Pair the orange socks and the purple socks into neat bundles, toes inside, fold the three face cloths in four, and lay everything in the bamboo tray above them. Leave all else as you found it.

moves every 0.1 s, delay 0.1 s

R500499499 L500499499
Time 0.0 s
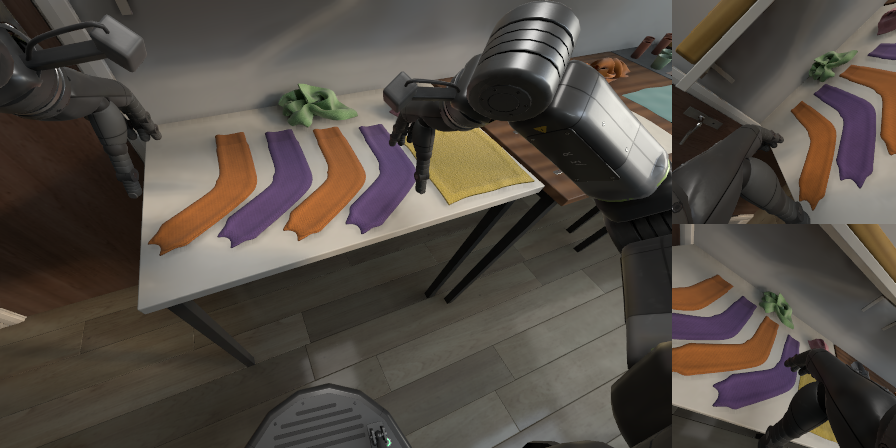C554 R534576339500600500480500598096t515488623i521606624m504606625r487607622l472604602e606566299 L436566324500600500520500402096t515512623i521394624m504394625r487393622l472396602e379547259 E488544

E501490
E502464
E503431
E505403
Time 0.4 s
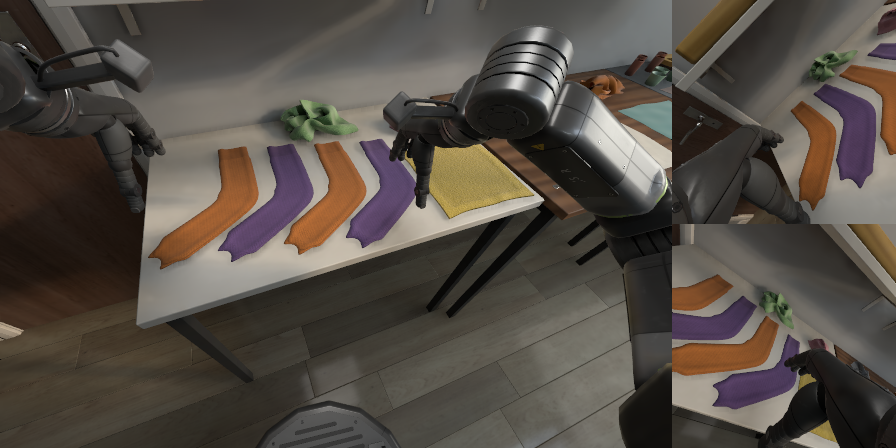C547 R535579337500600500481500598096t515488623i521606624m504606625r487607622l472604602e607568297 L437568323500600500519500402096t515512623i521394624m504394625r487393622l472396602e379549258 E489537

E505393
E505402
E504432
hold
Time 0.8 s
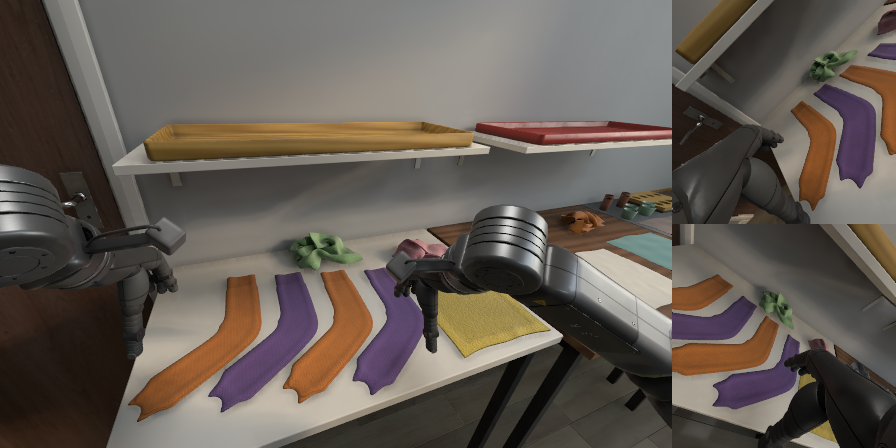C523 R537588334500600500482500598096t515488623i521606624m504606625r487607622l472604602e609577292 L439578321500600500518500402096t515512623i521394624m504394625r487393622l472396602e380558258 E490513

hold
hold
hold
hold
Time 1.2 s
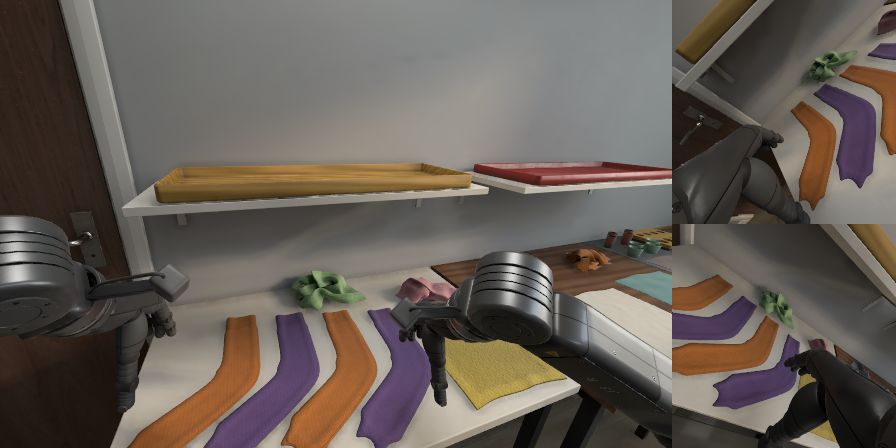C520 R537589333500600500483500599096t515488623i521606624m504606625r487607622l472604602e609578292 L439579321500600500517500402096t515512623i521394624m504394625r487393622l472396602e380559258 E490510

hold
hold
E501512
E506539
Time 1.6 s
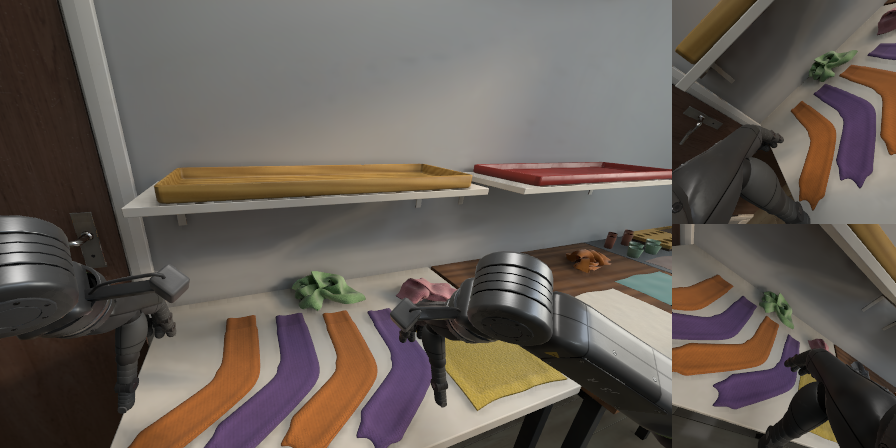C520 R537589333500600500483500599096t515488623i521606624m504606625r487607622l472604602e609578291 L439579321500600500517500401096t515512623i521394624m504394625r487393622l472396602e380559258 E490510

E511572
E515597
E516604
E514589
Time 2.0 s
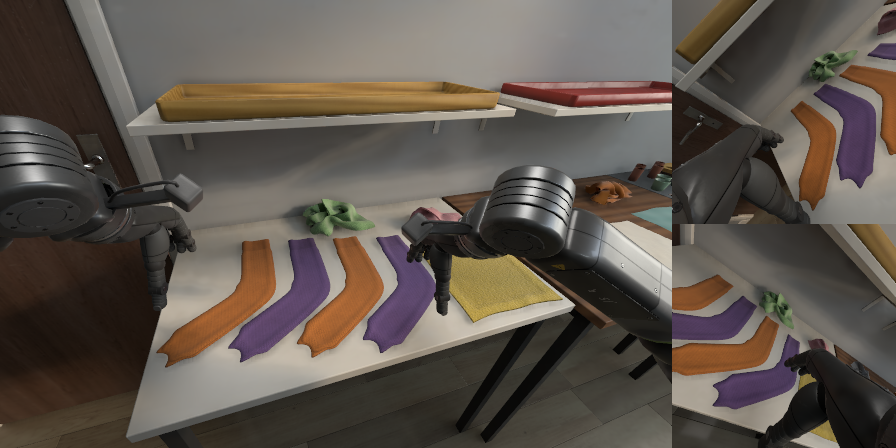C541 R543581333500600500488500599096t515488623i521606624m504606625r487607622l472604602e612570287 L444571326500600500512500401096t515512623i521394624m504394625r487393622l472396602e382551266 E493531

E509557
hold
hold
hold
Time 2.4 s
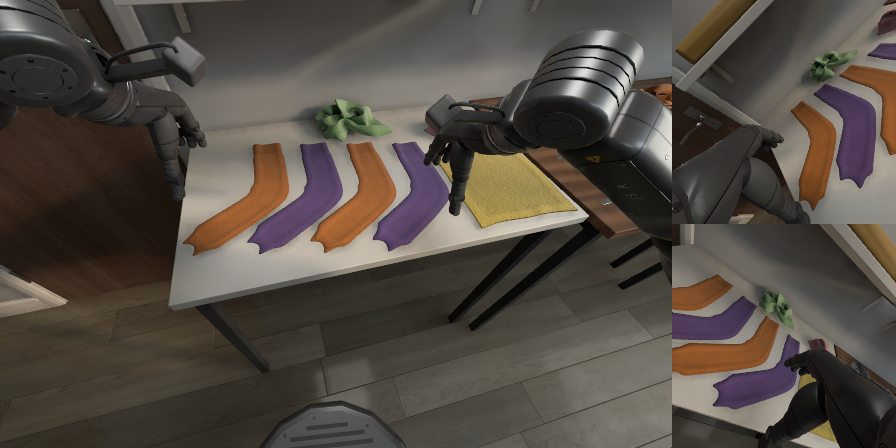C552 R546577334500600500491500600096t515488623i521606624m504606625r487607622l472604602e614566286 L447567330500600500509500400096t515512623i521394624m504394625r487393622l472396602e383547272 E495542

hold
hold
hold
B501500501
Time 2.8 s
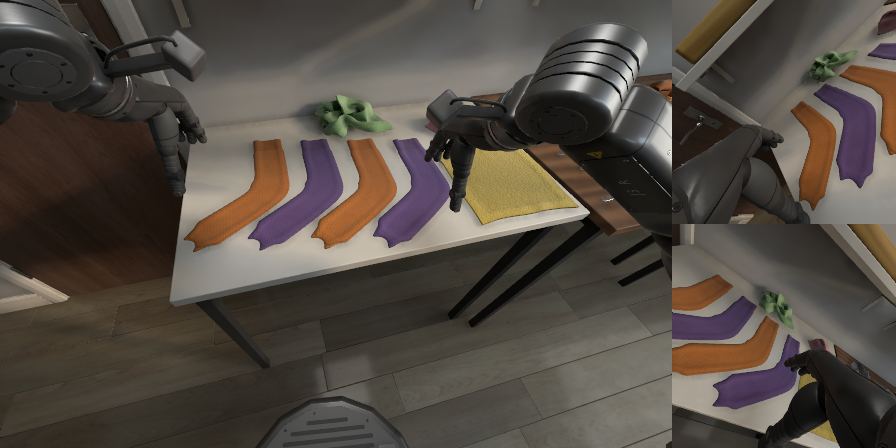C552 R546577334500600500492500600096t515488623i521606624m504606625r487607622l472604602e614566286 L447567330500600500509500400096t515512623i521394624m504394625r487393622l472396602e383547272 E495542

B508500507
B522500519
B536501531
B544502538
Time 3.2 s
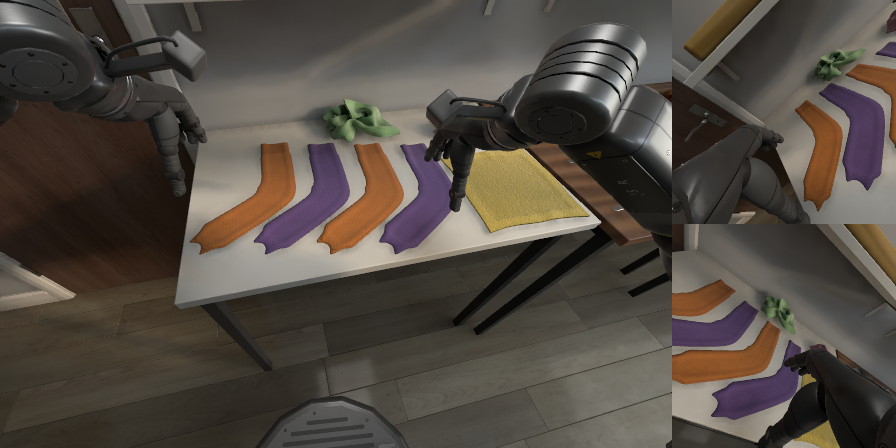C552 R546577334500600501492499600096t515488623i521606624m504606625r487607622l472604602e613567288 L447566331500600500509500400096t515512623i521394624m504394625r487393622l472396602e383548275 E495542

B544502538
B538501534
B524500522
B509500509
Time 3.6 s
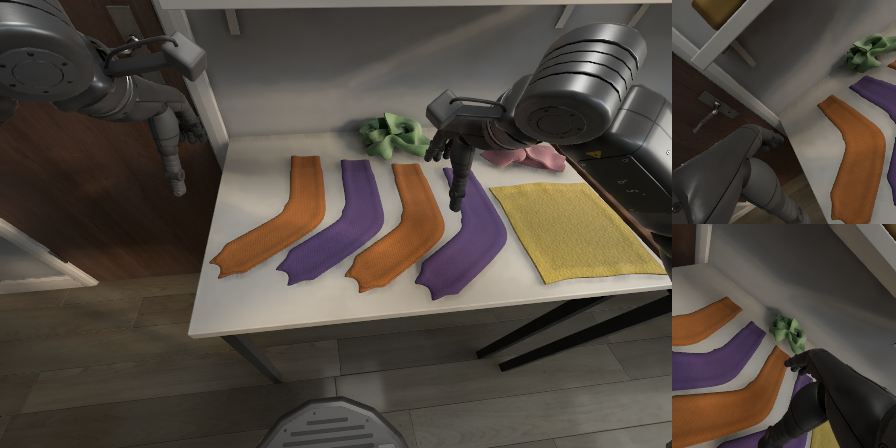C552 R546577333500600499492501600096t515488623i521606624m504606625r487607622l472604602e614566283 L447567329500600499509499400096t515512623i521394624m504394625r487393622l472396602e384547270 E495542

hold
hold
hold
hold
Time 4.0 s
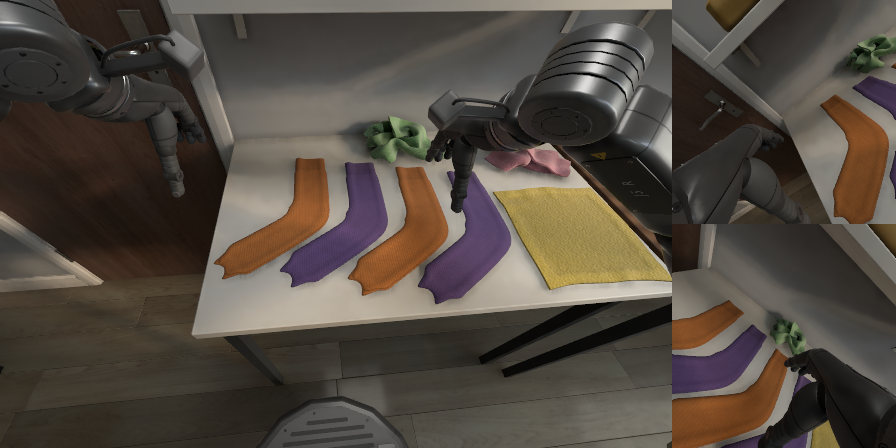C552 R546577334500600500492500600096t515488623i521606624m504606625r487607622l472604602e614566287 L447566330500600500509500400096t515512623i521394624m504394625r487393622l472396602e383547273 E495542

hold
hold
hold
hold
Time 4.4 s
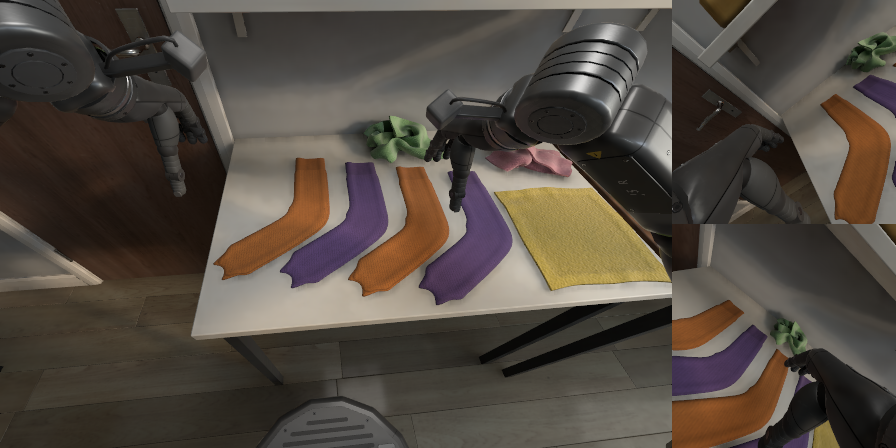C552 R546577333500600500492500600096t515488623i521606624m504606625r487607622l472604602e614566286 L447567330500600500509500400096t515512623i521394624m504394625r487393622l472396602e383547272 E495542

hold
hold
R501500504t500503501i500497501m500497500r500497500l500498501 L509500497500503500500t500497501i500503501m500503500r500503500l500502501
R502500508t500508501i500492501m500491500r500491500l500494503 L518501494500507500500t500492501i500508501m500509500r500509500l500506503
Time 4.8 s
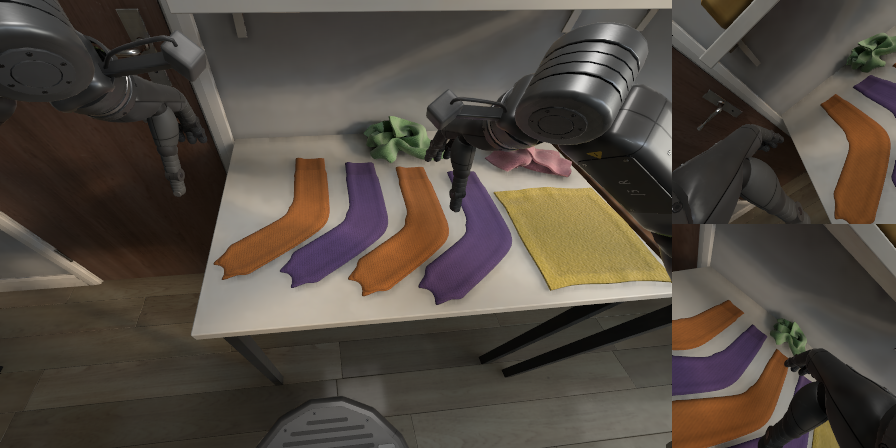C552 R546577334500600500492500600096t515488623i521605624m504606625r487606622l472604603e614566286 L448567330500600500508500400096t515512623i521395624m504394625r488394622l472396603e384547273 E495542

R502501512t500512501i500489501m500488500r500488500l500492504 L526502493500510500500t500488501i500511501m500512500r500512500l500508504
R503502513500501500500t500512500i500488500m500488500r500488500 L528503493500510500500t500488500i500512500m500512500r500512500
R502503515t500511500i500489500m500488500r500488500l501495502 L530505492500511500500t500489500i500511500m500512500r500512500l500505502
R502503515t500512500i500489500m500488500r500488500l501493503 L532506491500512500500t500488500i500511500m500512500r500512500l501507503
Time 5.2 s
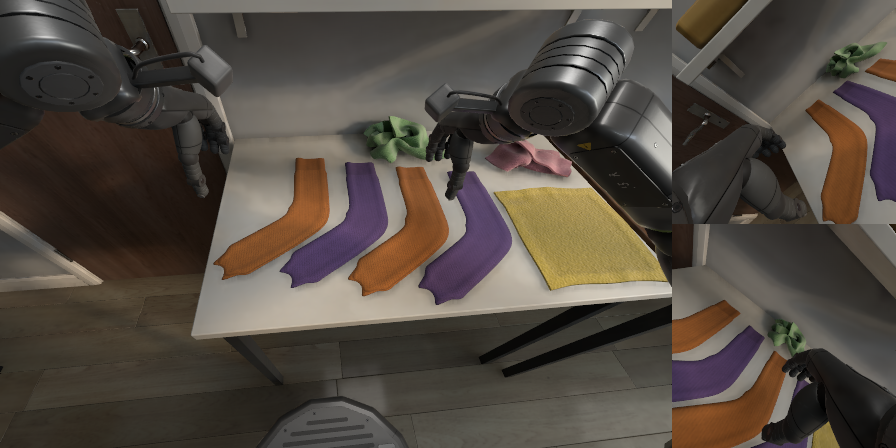C552 R547578339500600499492501600073t515503624i521590625m504591625r488591622l472596607e613567286 L459568328500600500494500400072t515497624i521410625m504409625r488409622l472404607e388548277 E495542

R502504516t500503500i500494500m500492500r500493500l500490503 L533508491500512500500t500497500i500506500m500507500r500507500l501510503
R503505516501501500500t500509500i500497500m500499500r500496500l500491502 L534509491500512500500t500491500i500503500m500501500r500505500l500509502
R503507517t500501500i500499500m500498500r500498500l500497500 L535511491500513500500t500499500i500501500m500502500r500502500l500503500
R503509517t500504500i500495500m500496500r500496500l500496500 L536512491501514499500t500496500i500505500m500505500r500504500l500504500e517504513
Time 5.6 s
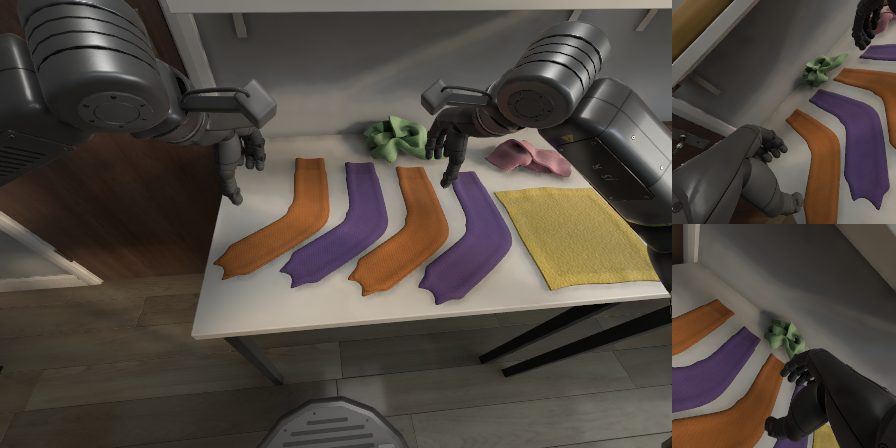C552 R548581346500600500493500600058t515512624i521584626m504584625r488583622l472585609e612568287 L472572324499600499477499403057t515488624i521416626m504416625r488417622l472415609e394550283 E495542

R502510517500501500500t500504500i500497500m500498500r500497500 L536513491501514499500t500496500i500503500m500502500
R502511517t501517498i500491499m500496499 L535514491500513500500t501483498i500509499m500504499r500502500
R502511517501501500500t500501500i500499500m500499500 L535516491500513500500t499500500i500501500m500501500
R502512517501501500500t500497500m500499500 L534517491500513500500t500503500
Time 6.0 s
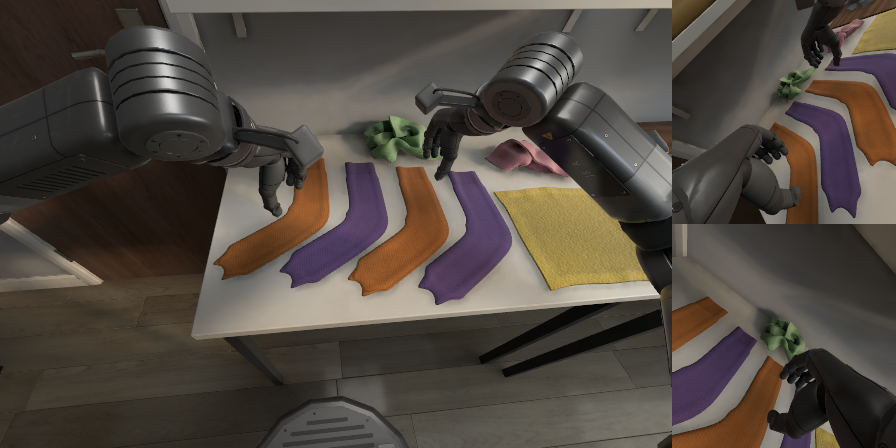C552 R550585353500600500494500600042t516521624i521577625m504580625r488580622l472582610e610569288 L486578321499600500459500409042t516479624i521423625m504420625r488420622l473418609e401552288 E495542

R502513516 L533518492500513499500
R501514516500501500500 L533519492500513499500
R501514516 L532520492500512499500t500501500
R501514515501502500500 L531520492500512500500
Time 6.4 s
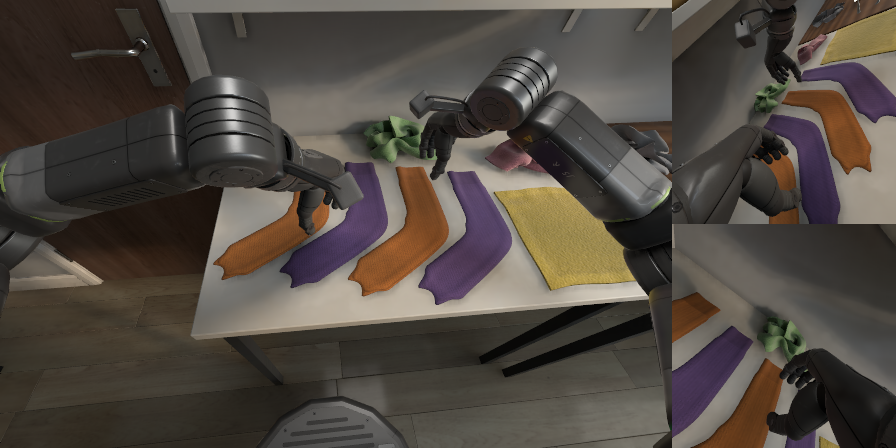C552 R550591360500600499495501600051t515514624i521579626m504580625r488580622l472582610e608571289 L500586318500600500444500417050t515486624i521421626m504420625r488420622l473418609e409558292 E495542

R501515514 L530520492500512500500
R501515513 L529519493500511500500e519510507
R501514513500501500500 L527519493501510499500e517509506
R500513512 L524519494501510499500e516510504
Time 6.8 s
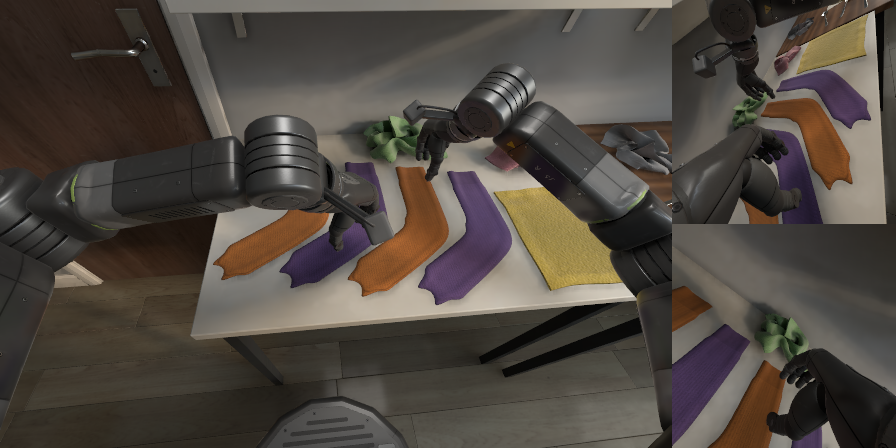C552 R551597366500600500497500600051t515514624i521579626m504580625r488580622l472582610e606574290 L511594316500600500432500427050t515486624i521421626m504420625r488420622l473418609e417562295 E495542

R500515511500501500500 L522520494500509500500
R499515510 L521520495500509500500
R500516509501501499500 L519520495500508500500
R500515508 L517521495500507499500
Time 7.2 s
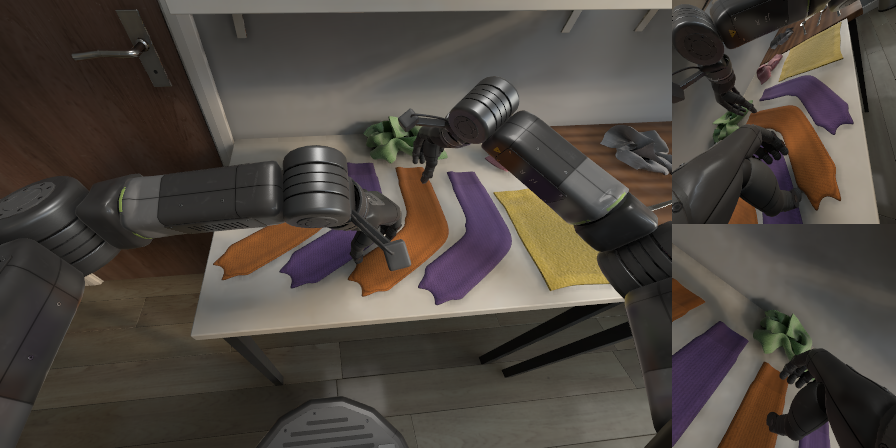C552 R551604371500600500498500600051t515514624i521579626m504580625r488580622l472582610e604576291 L520603314499600500424499435050t515486624i521421626m504420625r488420622l473418609e423567297 E495542

R500514507500501500500 L514519496500506499500
R500513505500501500500 L512517497500505499500
R499508502 L507510498501503500500
hold
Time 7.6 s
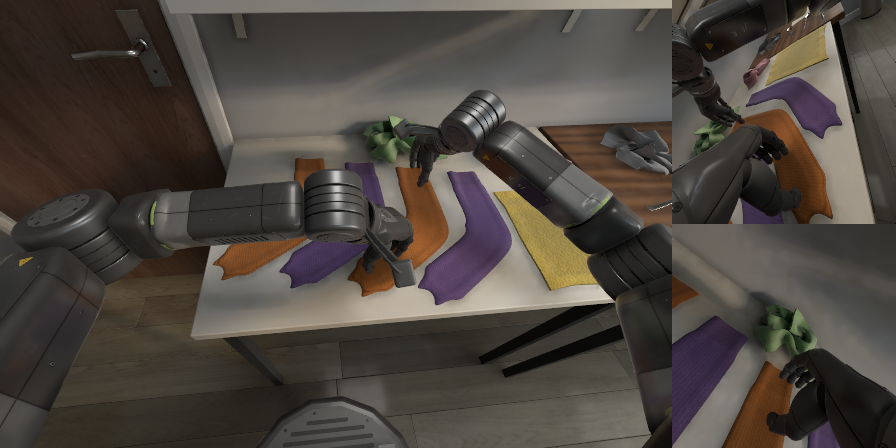C552 R551610373500600500499500600051t515514624i521579626m504580625r488580622l472582610e603578291 L525609313500600500419500441050t515486624i521421626m504420625r488420622l473418609e426571296 E495542

hold
R499498499
hold
hold
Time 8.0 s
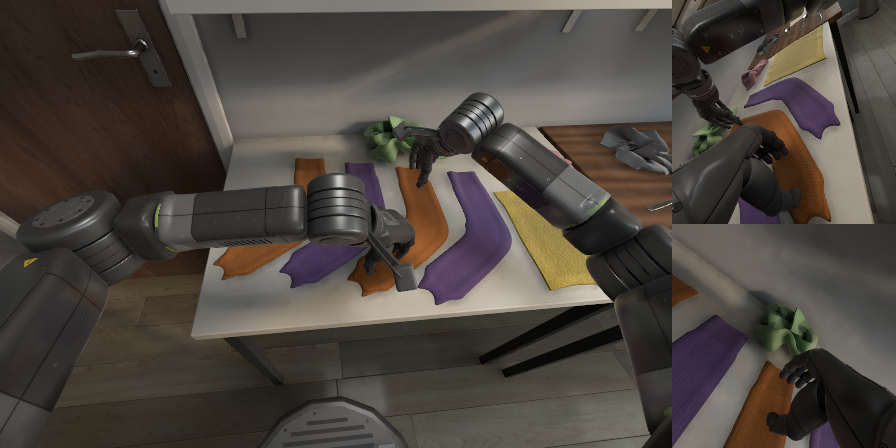C552 R551610373500600500499500600051t515514624i521579626m504580625r488580622l472582610e603578291 L525609313500600500419500441050t515486624i521421626m504420625r488420622l473418609e427571297 E495542

hold
R499497499 L499498499
hold
hold
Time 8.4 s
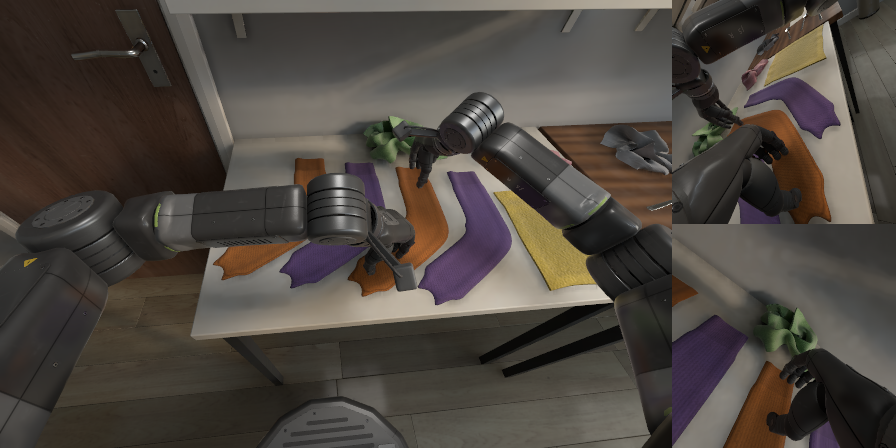C552 R551609373500600500499500600051t515514624i521579626m504580625r488580622l472582610e603578291 L525609313500600500419500441050t515486624i521421626m504420625r488420622l473418609e426571296 E495542

R499498499 L499498499
hold
hold
R499501499 L499502499
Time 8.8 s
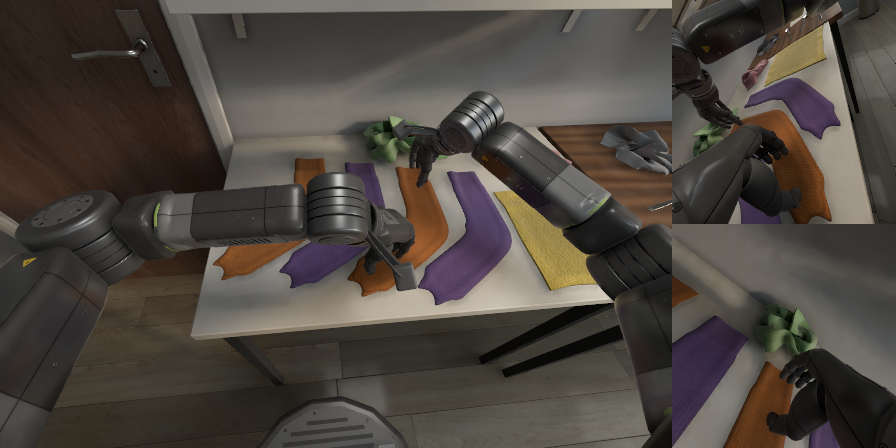C552 R551609373500600500499500600051t515514624i521579626m504580625r488580622l472582610e603578291 L525609313500600500419500441050t515486624i521421626m504420625r488420622l473418609e426571297 E495542

R499506499 L499507499
R499510499 L499510499
R499510499 L499510499
R499508499 L499508499
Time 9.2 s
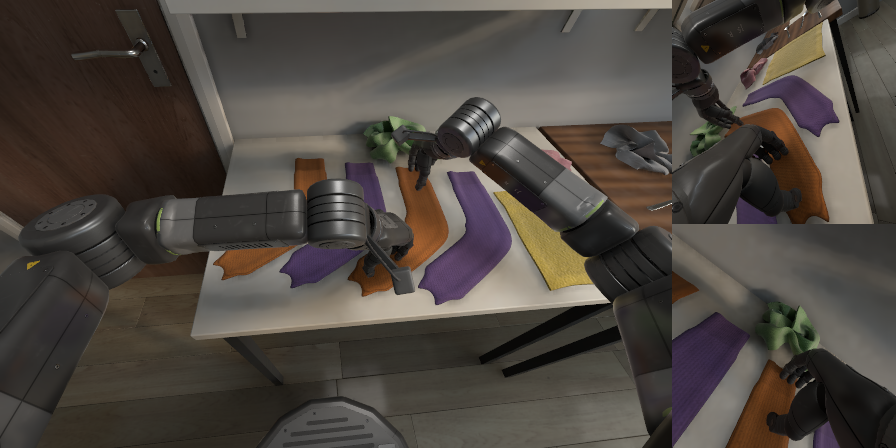C552 R551613373500600500499500600051t515514624i521579626m504580625r488580622l472582610e603579290 L525613313500600500419500441050t515486624i521421626m504420625r488420622l473418609e426573296 E495542

R499506499 L499506499
R499504499 L499504499
R500503498 L499504499
R500504499
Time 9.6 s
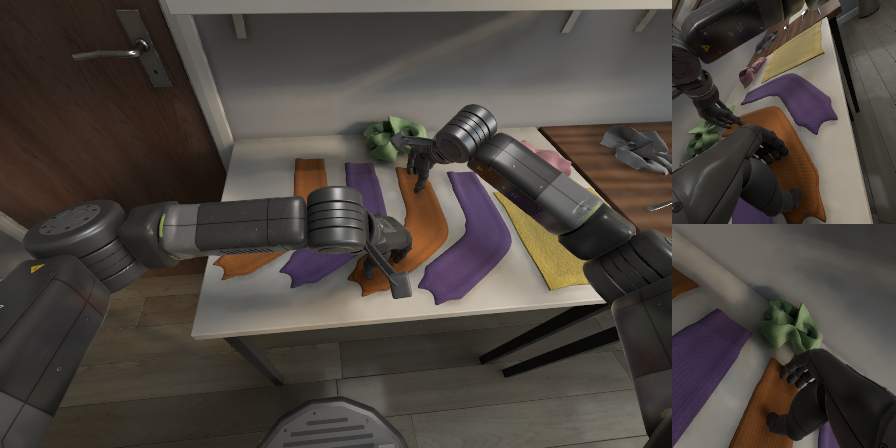C552 R551614373500600501499499600051t515514624i521579626m504580625r488580622l472582610e603580290 L525614314500600501419501441050t515486624i521421625m504420625r488420622l473418609e426574296 E495542

L499503499
R499503499 L499502499
Rm500499501
hold
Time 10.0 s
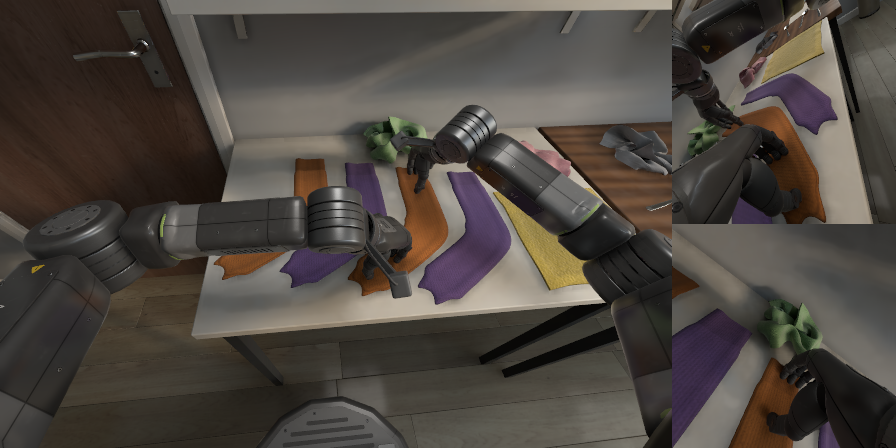C552 R551614374500600500499500600051t515514624i521579625m504579625r488580622l472582610e603580291 L525614314500600501419501441050t515486624i521421625m504421625r488420622l473418609e426574296 E495542

R500502498 Lt500499500
hold
hold
Rt500500501
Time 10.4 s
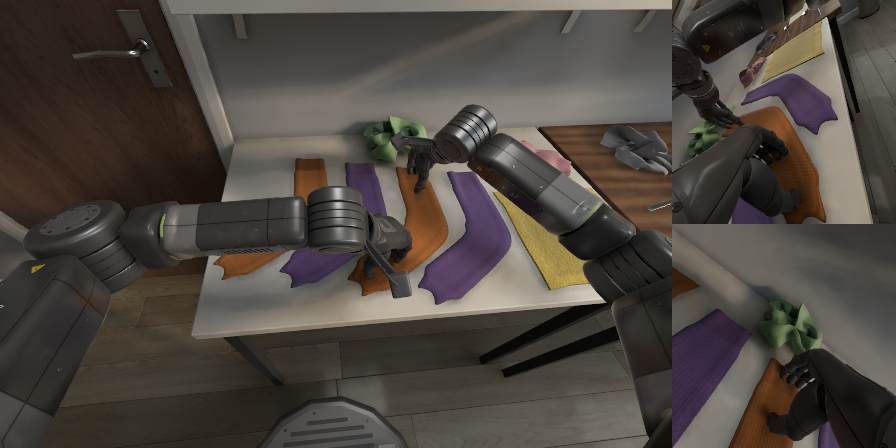C552 R551614374500600501499499600050t515514624i521579625m504579626r488580622l472582610e603580290 L525614314500600501419501441050t515486624i521421625m504421625r488420622l473418609e426574296 E495542

Rt500505500i500495500m500494500r500495500l500496500 Lt500495500i500505500m500505500r500505500l500504500
L499501499
Rt500505500i500495500m500494500r500495500 Lt500495500i500505500r500505500
R500502499t500505500i500495500m500495500r500495500l500496500 Lt500496500i500505500m500505500r500505500l500504500
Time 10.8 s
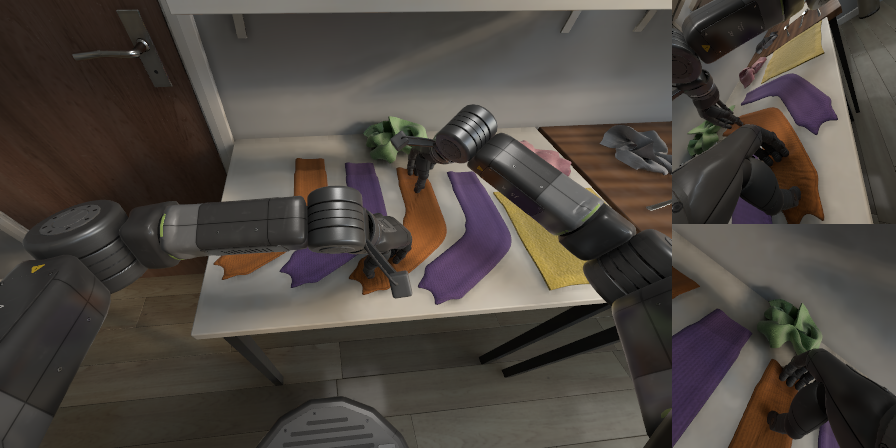C552 R551614373500600500499500600043t515517624i521575626m504574625r488575622l472579609e603580290 L525614314500600501419501441043t515482624i521425625m504425625r488425622l473421609e426574296 E495542

Ri500495500m500495500r500495500 Lt500496500i500505500r500505500
Rt500505500i500494500m500495500r500495500l500496500 L499502498t500496500i500505500m500505500r500505500l500503500
Rt500505500i500494500m500495500r500495500l500496500 Lt500496500i500506500m500505500r500505500l500504500
Rt500505500i500494500m500495500r500495500l500496500 Lt500496500i500506500r500505500l500504500
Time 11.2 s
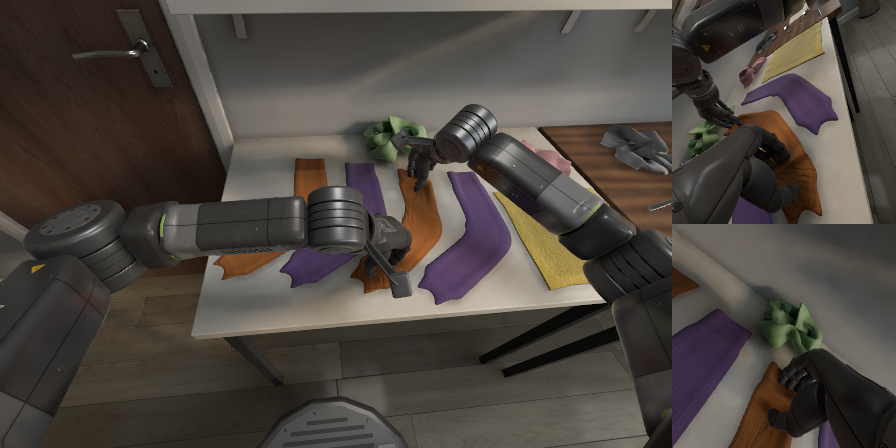C552 R551614373500600500499500600033t515520625i521568626m504567625r488569622l472574610e603580290 L525614314500600501419501441034t515479624i521430626m504430625r488431622l473426610e426574296 E495542

Rt500506500i500494500m500495500r500495500l500495500 Lt500496500i500506500m500505500r500505500l500504500
Rt500507500i500494500m500495500r500495500l500495500 Lt500496500i500506500m500505500r500505500l500504500
Ri500494500m500495500r500495500l500495500 Lt500495500i500506500m500505500r500505500l500505500
Rt500508499i500494500m500495500r500495500l500494500 Lt500495500i500507500m500505500r500505500l500505500
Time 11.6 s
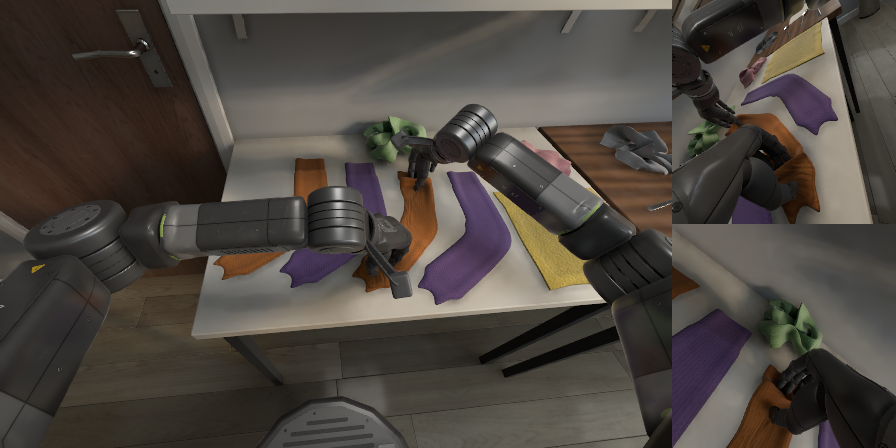C552 R551614373500600500499500600023t515523625i521561626m504561625r488563622l472568610e603580291 L525614314500600501419501441024t515474624i521435626m504436625r488437622l472431610e426574296 E495542

R500502499t500508499i500494500m500495500r500495500l500494500 L498502499t500495500i500507499m500505500r500505500l500506500
Rt500508499i500494500m500495500r500495500l501494500 Lt500495500i500508499m500505500r500505500l500506500
Rt500507500i500493500m500495500r500495500l501494500 Lt500495500i500508499m500505500r500505500l500506500
Rt500502499i500493499m500495500r500494500l500494500 Lt500495500m500505500r500505500l500506500
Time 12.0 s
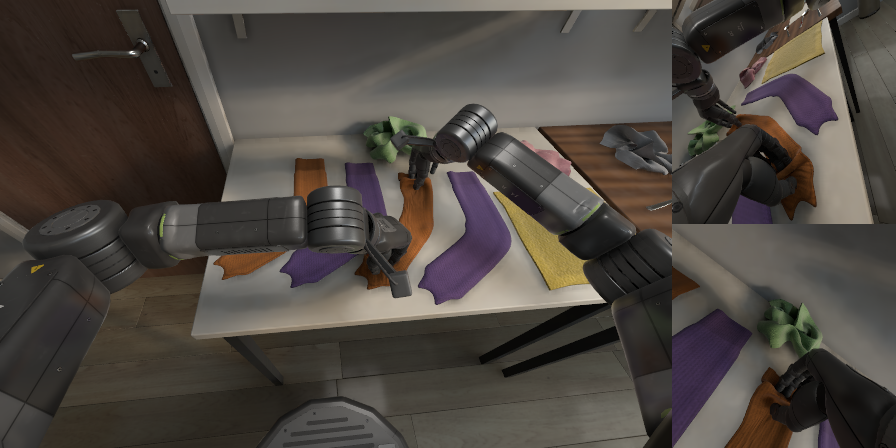C552 R551614373500600500499500600013t515527625i521554626m504555625r488557622l473560610e603580290 L525614314500600501419501441012t515469624i521442626m504441626r488443622l472439610e426574296 E495542

R500502499i500492498m500495500r500494500l500494500 Lt500495500i500507500m500505500r500505500l500506500
Rm500495500r500494500l500494500 L499502498t500495500i500507500m500506500r500506500l500506500
Rm500495500r500494500l500494500 Lt500494500i500508499m500506500r500506500l500506500
Rt500509498m500500499l500494499 Lt500494500i500508498m500506500l500506500
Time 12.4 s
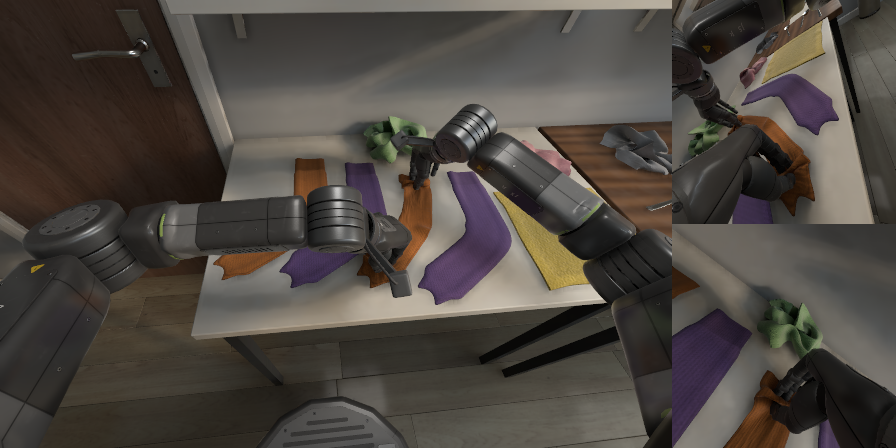C552 R551614373500600500499500600007t515526624i521547625m504548625r488549622l472553610e603580290 L525614314500600501419501441002t514464625i521447626m504446626r488450622l472446610e426574296 E495542

Rt501521495i499493497m500498498 Lt501493499m500506499l501505499
Rt502531490i498487494m500496497 Lt501492499m500501499
Rt503530488i498486493m501494497 L498502498t502485495i499509497m500505497
R500502500t503529488m501494497 Lt503474490i499515494m501508496
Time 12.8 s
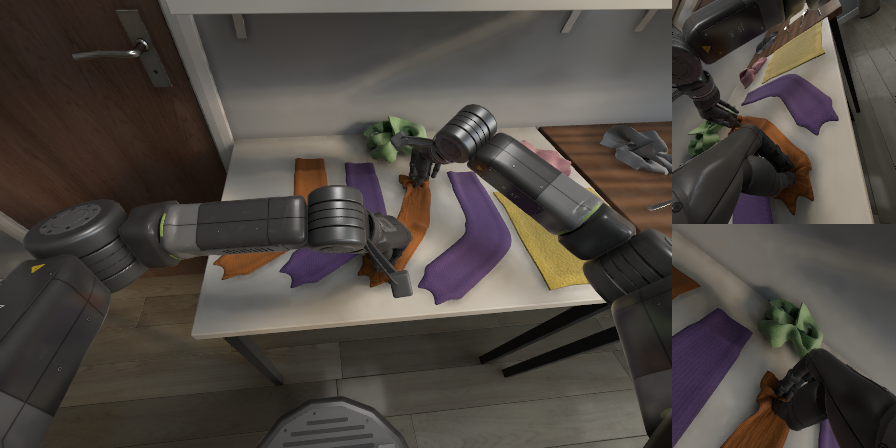C552 R551614373500600500499500600000t516533624i523547624m504548624r488547622l472549609e603580290 L525614314500600501419501441000t515463626i521448626m504448626r488452622l473451609e426574296 E495542

Rt502529488i496485492m501493497 Lt504466484i498520491m501510495
Rm500492497 Lm501510495
hold
Rt503529488 L499502498
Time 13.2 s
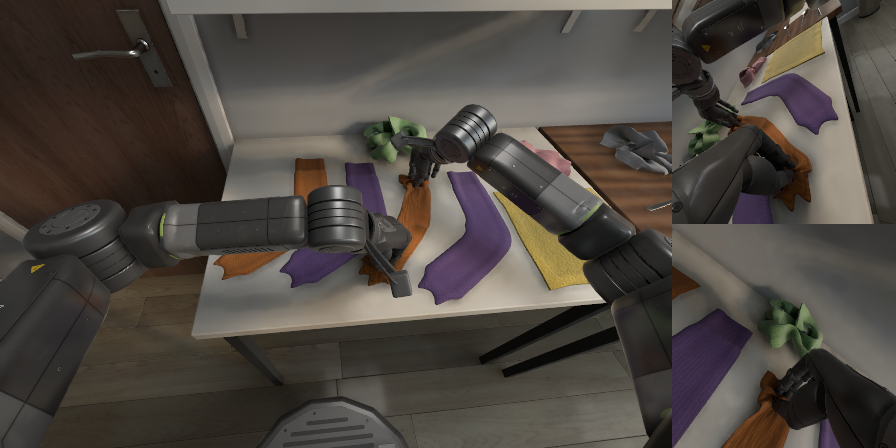C552 R551614373500600500499500600000t516534624i522547625m504547624r488547622l472549609e603580291 L525614314500600501419500441000t515460625i522449626m504450625r488452622l473451609e426574296 E495542

hold
hold
hold
hold
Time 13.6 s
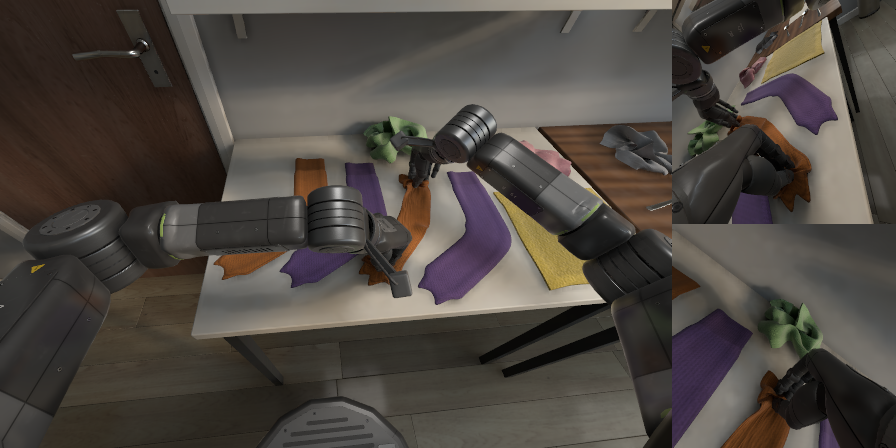C552 R551614373500600500499500600000t516534624i522548625m504547624r488547622l472549609e603580291 L525614314500600501419501441000t514460625i522449626m504450625r488452622l473451609e426574296 E495542

hold
hold
hold
hold
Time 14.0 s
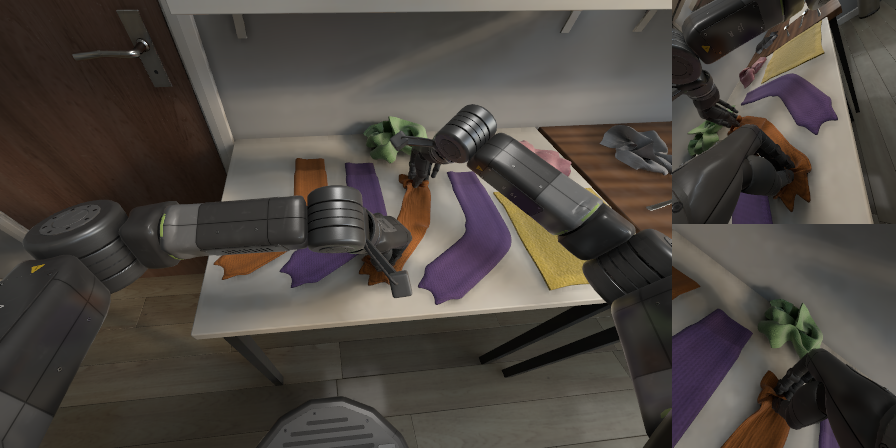C552 R551614373500600500499500600000t516534624i522548625m504547624r488547622l472549609e603580291 L525614314500600501419501441000t514460625i522449626m504450625r488452622l473451609e426574296 E495542

hold
hold
hold
hold
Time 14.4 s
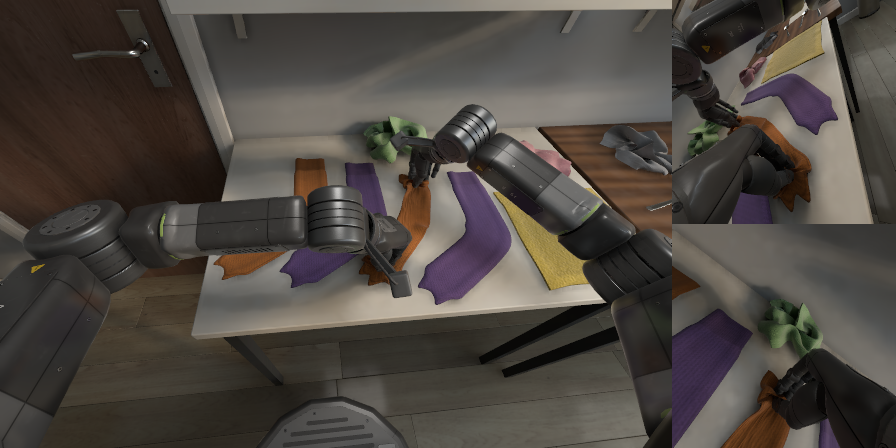C552 R551614373500600500499500600000t516534624i522548625m504547624r488547622l472549609e603580291 L525614314500600501419501441000t514460625i522449626m504450625r488452622l473451609e426574296 E495542

hold
hold
hold
hold
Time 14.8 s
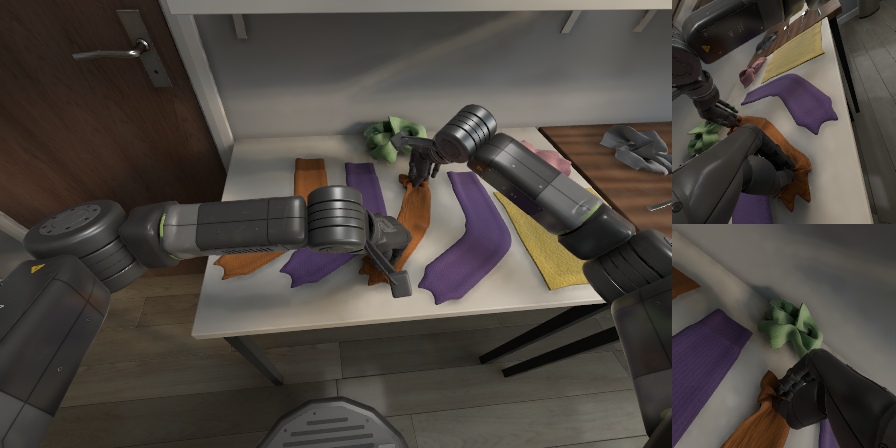C552 R551614373500600500499500600000t516534624i522548625m504547624r488547622l472549609e603580291 L525614314500600501419501441000t514460625i522449626m504450625r488452622l473451609e426574296 E495542

hold
hold
R500495495502500500500 L500496500
R499487492505500500500 L502489502499500500500
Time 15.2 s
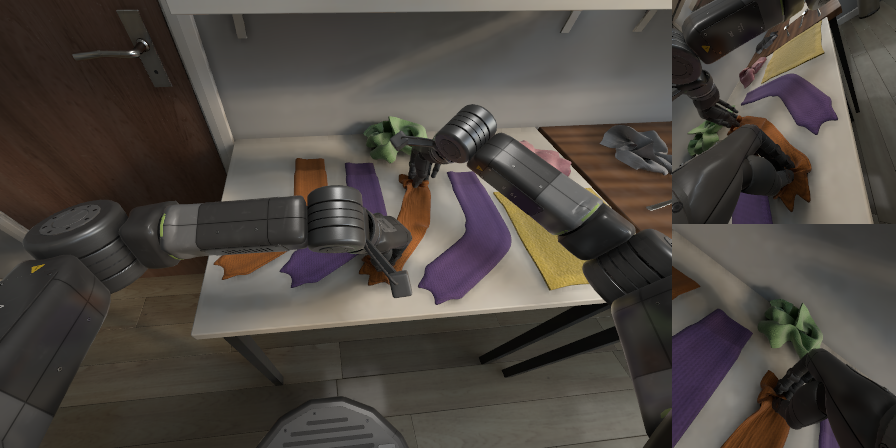C552 R551614373500600501499499600000t516534624i522548625m504547625r488547622l472549609e603580290 L525614314500600500419500441000t514460625i522449626m504450625r488452622l473451609e426574296 E495542

R498480489507501500500 L503481504r500501500
R496476488507501500500m501492496 L503477504
R495476487507500500500 L501476504
R494477489508500500500 L500477505
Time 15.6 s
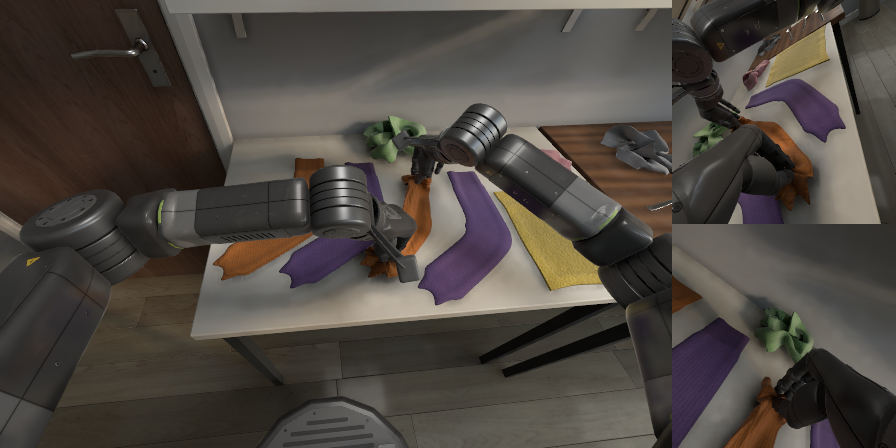C552 R550606369500599510500490599000t516535624i522548625m504547625r488547622l472549609e607578287 L526606315500600500419500441000t514460625i522449626m504450625r488453622l473451609e428569297 E495542

R493480492507500500500 L500480505
R492482496507500500500t503529488 L499482503
R489484498506500500500 L496485502
R486485498506500500500i497483492 L492485503
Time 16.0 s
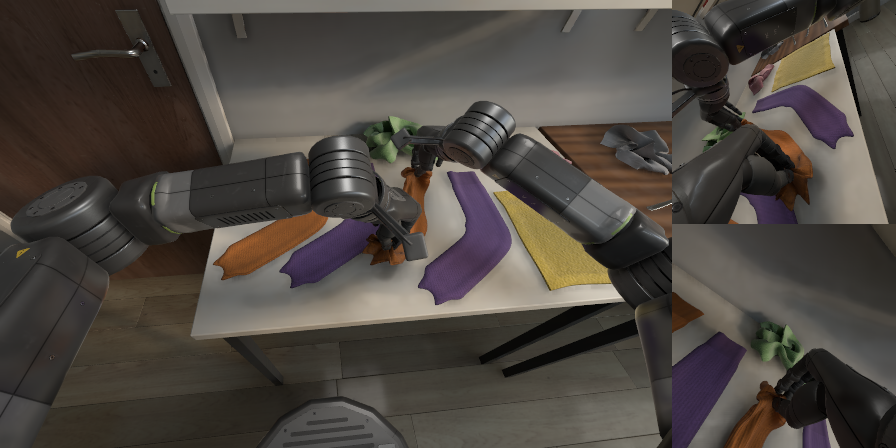C552 R547599367500598520500480598000t516535624i522549625m504547625r488547622l472549609e608577287 L526599317500600500419500441000t514460625i522449626m504450625r488453622l473451609e428566298 E495542

R481486499506500500500 L486486503
R479487500506500500500 L482486502
R476488500506500500500t503529487 L477488502
R473488501506500500500 L474488502
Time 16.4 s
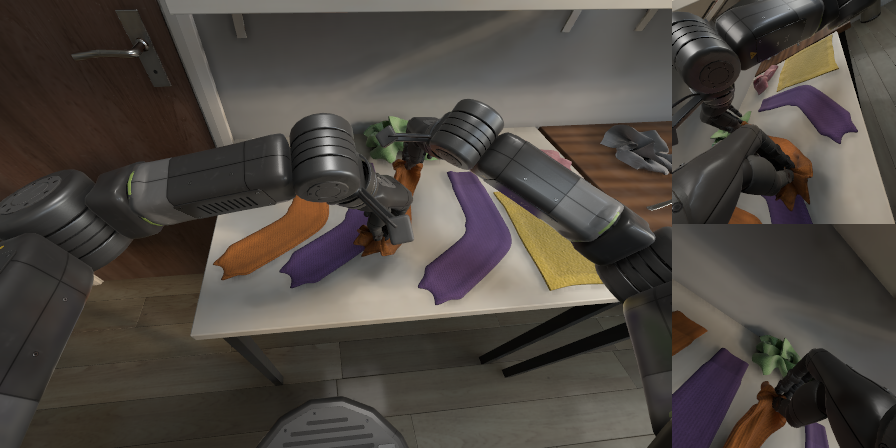C552 R540594368500596527500473596000t516535624i521549625m504547625r488547622l472549609e604577290 L520594318500600500419500441000t514460625i522449626m504450625r488453622l473451609e423563297 E495542

R470490501505500500500 L470490503499500501500e475493493
R469491502505500500500 L468491503e473493491
R468493502504500500500 L466492503
R469493503504500500500 L466494501
